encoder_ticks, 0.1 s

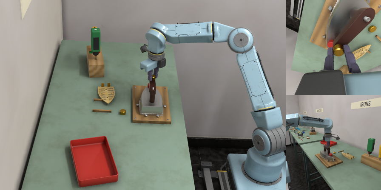R joints 64 35 56 80 -59 97 -172, 516 -274 140, -1 -1 -100, 70 71 -1, 24. Torso joints 374. Base. Camera 666 1386 1165, -5 -83 -56, -100 2 6
2776,2446,2688,2960,1379,3148,85,24,374,0,0,2048

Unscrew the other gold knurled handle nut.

2829,2524,2851,2957,1229,3224,88,0,375,0,0,2048
